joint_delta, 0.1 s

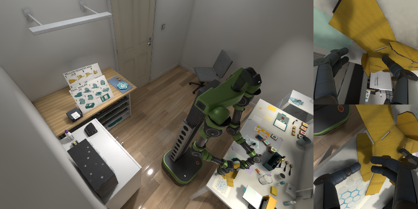R joints -32 -5 82 -8 -89 -34, 379 -11 768, 17 41 -89, 35 82 45, 20, tips 0 -19 129, 12 18 130, -12 18 130. L joints 3 10 62 43 -86 114, 412 149 783, -50 -13 -86, 39 -91 -9, 79, tips 0 48 146, 12 -48 147, -12 -48 147. Torso joints 743. Base. Camera 182 -910 2278, -44 48 -76, 65 75 10

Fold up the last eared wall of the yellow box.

R495508492502500505502t500498501i500500500m500500500 L496502494491507506503t500502500i500500500m500500500 B500500500
